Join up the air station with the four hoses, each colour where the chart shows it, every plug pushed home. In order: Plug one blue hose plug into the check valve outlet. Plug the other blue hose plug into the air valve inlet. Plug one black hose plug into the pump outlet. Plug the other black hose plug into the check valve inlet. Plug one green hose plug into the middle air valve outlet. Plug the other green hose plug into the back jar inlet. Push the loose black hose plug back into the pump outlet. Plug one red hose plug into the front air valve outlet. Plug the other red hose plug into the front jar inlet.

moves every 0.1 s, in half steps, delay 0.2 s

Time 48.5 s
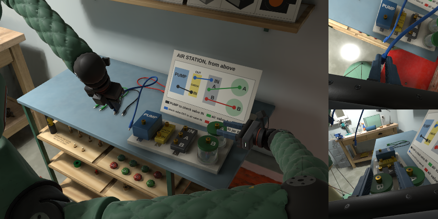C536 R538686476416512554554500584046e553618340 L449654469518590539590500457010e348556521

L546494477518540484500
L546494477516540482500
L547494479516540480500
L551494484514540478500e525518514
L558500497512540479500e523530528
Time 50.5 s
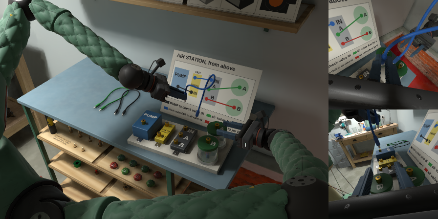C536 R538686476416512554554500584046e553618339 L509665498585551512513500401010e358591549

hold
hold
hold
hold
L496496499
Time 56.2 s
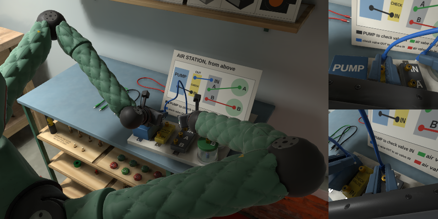C536 R509703512482553583598500521010e553616360 L487703521554548570579500439010e377614555

R496496499
hold
hold
hold
R496498499 L501500498
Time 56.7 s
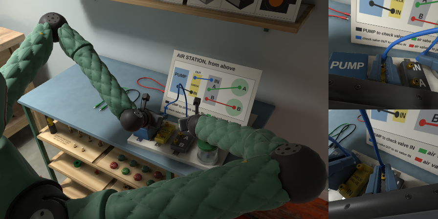C536 R509705512482553583598500521010e554618359 L487705521554548569579500439010e377615555

R493500499 L502502497
R490502500 L502504497
R490502500 L502504497
R493504499 L502504497501500498500
R496508499 L500506497
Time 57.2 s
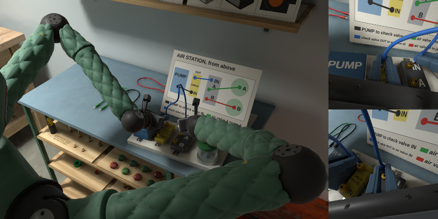C536 R508706512482553583598500521010e554619360 L488706520554548569579500439010e378616555

R498508499 L496508499e511512499
R497508500 L497508500e507506501
R496506499 L497506500
R498508499 L497508500
R498510499500500500500 L497510500
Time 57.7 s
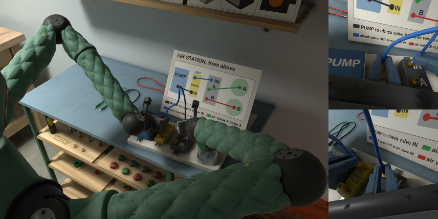C536 R508708512482553583598500521010e555622360 L488709520554547570579500439010e380617555

R497512500 L497512500
R497512500 L498512499
R497514500 L497514500
R497518500 L497518500
R497520500 L497518500
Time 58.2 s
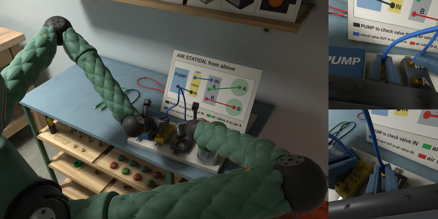C536 R508710512482551584598500521010e556626359 L488710520554546570579500439010e381619555

R497514500 L498514499
hold
hold
R497508500 L497508500
R497502500 L497502500
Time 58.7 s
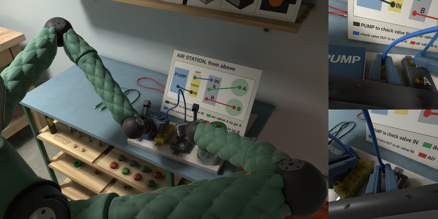C536 R508711512482551584598500521010e557628359 L488711520554545571579500439010e382620555

R496496502 L497496500
R496492502 L497492500e502496497
R496490502 L497490500
hold
hold
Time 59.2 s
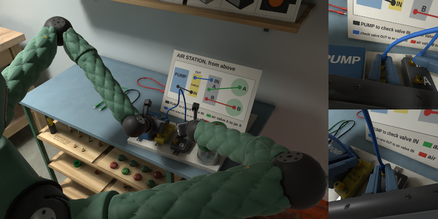C536 R508711512482553583598501521010e555624360 L488711520554548570579500439010e381619555

R496500499 L498502499
R496510499 L498512499
R497512500 L498514499
hold
R496510502 L499510502
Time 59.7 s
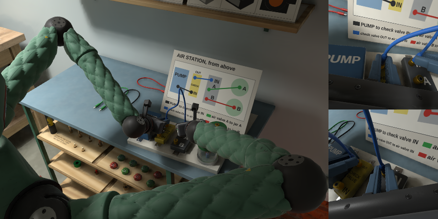C536 R508711512482551584598499521010e556627359 L488711520554546571579500439010e381620555

R496506502497500500519 L499506502496500502519
R496502502 L499502502
R497498500 L499498502
R496490499 L497492498499500502500
hold
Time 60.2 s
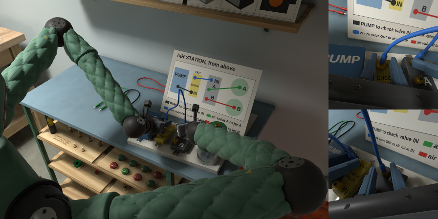C536 R508712513482552584598500521029e556627360 L489712520554547570579500439029e381620556

L495496496
hold
hold
hold
hold
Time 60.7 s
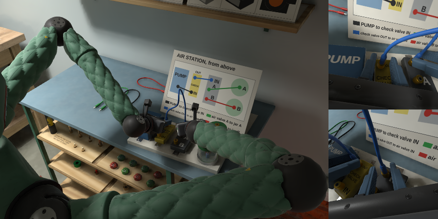C536 R508711512482552583598500521029e556626360 L488711520554548570579500439029e381619556

hold
R500482487 L485486483e502492497
R503466474 L473474469e502486494
R504456462 L466460459e497478495
R505452461500498500503 L461452462499498502500e490478497
R504442452503496500500 L450454483487496510500e454474507
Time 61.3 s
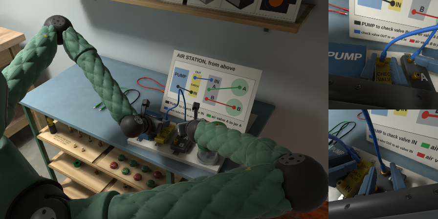C536 R508706509482552584598500521029e554620354 L485708516554548570579500439029e380615554

R500434442506490502506 L435462515472492519500e411474519
R487438429516478505500 L425482550461488528500e379492532
R474446423527464508506 L426502579453484531500e366512538
R468456424530458513500 L428514589447484532500e367526533
R458462437530456516503e504560442 L431514585447484532497e385532527
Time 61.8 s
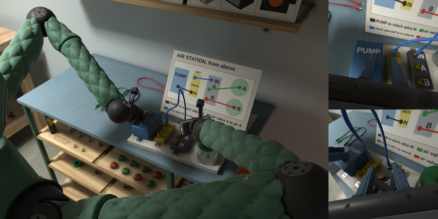C536 R508692495474546585595500530037e550612338 L471699517543566562582500443029e362609558

R440472463529458518500e517562488 L429512587445484531497e396540520
R425482495525464517500e523546538 L428510586443484527500e408546517
R427496529516476512500e522510586 L426508585443484527500
R435508551508486506500e519488606 L427508583442484526500
R451510546503494502500e513492591 L430506580442484523500
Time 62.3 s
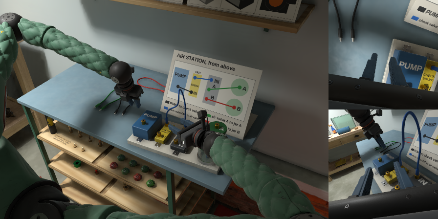C536 R495684482439517577578500562046e552625325 L452703540512596524590500457026e329617564

R469506529503498502500e508496562 L432502577443486521500
R484500510 L436500572446486521500
L441508566449486516500
L458528541464490510500
L472548519478494508500
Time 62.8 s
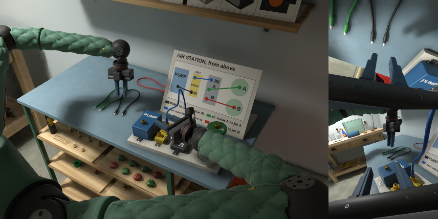C536 R484686492433512574574500567046e554623342 L433705563491595470595500470026e314631567

L487552500491498505500
L495542493
L498522493
hold
hold
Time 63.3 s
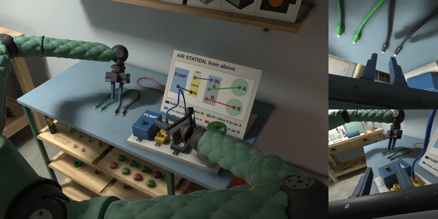C536 R484686492433512574574500567046e554623343 L427716568487586451597500475026e312640568

L498498499
hold
hold
L501498498
R501498498
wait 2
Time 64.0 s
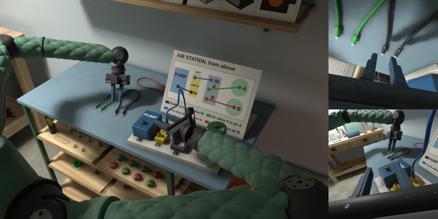C536 R484686492433512574574500567046e554623342 L427717568487587452597500475026e313641568

hold
L497510488
L494524478e510510503
L493528477e510510503
L496522479e510512503
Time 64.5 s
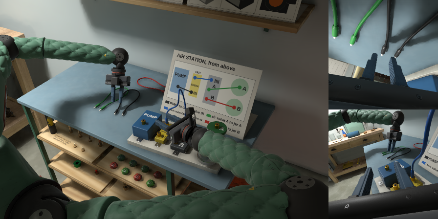C536 R484686492433512574574500567046e554623342 L426720566487587452597500475026e312641568

L495522483e510512503
L496520489
L499520494
L500518497
L498510499
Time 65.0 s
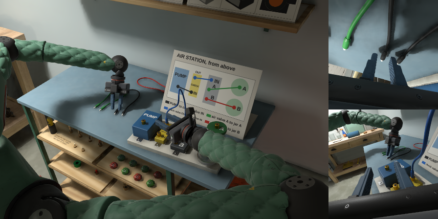C536 R484686492433512574574500567046e554623342 L426726562487587452597500475026e312643569

hold
hold
L498498499500500500474
hold
hold
hold
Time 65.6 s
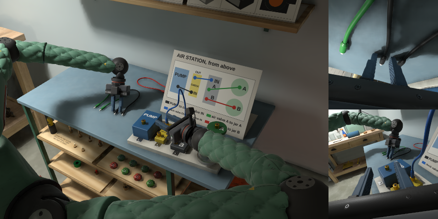C536 R484686492433512574574500567046e554623342 L426729562487586451597500475025e313644569

hold
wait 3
R515498491 L498474499507500498500
R532498485 L499448502514500495500
R546496480 L500424503519502495500
R550498478 L500408503525504494500e492452491
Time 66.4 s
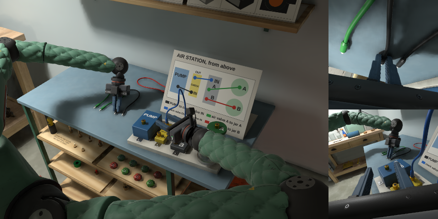C536 R487686491433512574574500567046e554622340 L426725563488588454597500475011e310641568

R546496483 L501396506528508494500e489446489
R533498487 L501394506529514492500e491448488
R515498494 L501400506529520489500e491456488
L501400508530524488500e491460488
L501404508530530488500e491464488
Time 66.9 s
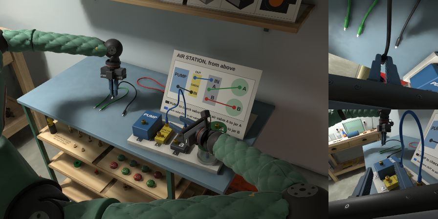C536 R498686487433512574574500567046e553620335 L426702564492597475595500469011e305630565

L502410504528532487500e489468489
L503416502525532484500e486476489
L507420501524532483500e485482490
L514430495522532482500e488488493
L521442486523532480500e489490494
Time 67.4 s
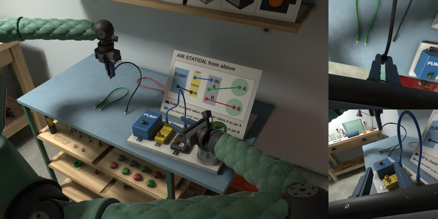C536 R498686487433512574574500567046e553620335 L427677566502600503583500444011e299620561

L528452477523534477500
L536464467520534478500
L543476458517532475500
L549486450515532474500
L556496442514532473500e514512508
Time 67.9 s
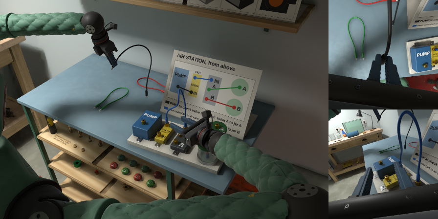C536 R498686487433512574574500567046e553620335 L435662560527594521559501419011e294618559

L561502436512534471500e518512509
L562504434512534471500e523518513
L560504433511532470500e526524515
L560504433506532469500e526526515
L559506432503532470500e530532516
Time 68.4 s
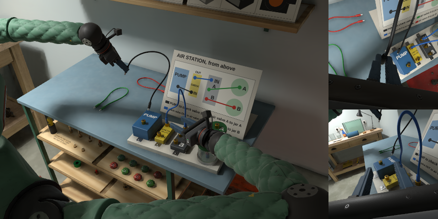C536 R498686487433512574574500567046e553620335 L450662546553582520534501406011e297620560

L556504432502532471500e533532516
L551502438501530473500e535530514
L545502446501526476500e532528515
L538502451499522479500e533528513
L532502459499518482500e529526512
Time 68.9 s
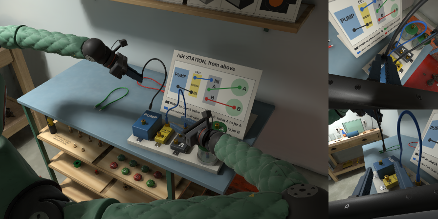C536 R498686487433512574574500567046e553620335 L466664528576564504505500400011e304627564

L526502467500516484500e525522510
L517500475499512489500
L512498481498508493500
L504498488498504496500
L499498494
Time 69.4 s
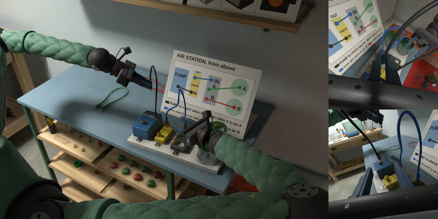C536 R498686487433512574574500567046e553620335 L475665518585552491489501401011e310632566

hold
hold
L497498500
hold
R497498500
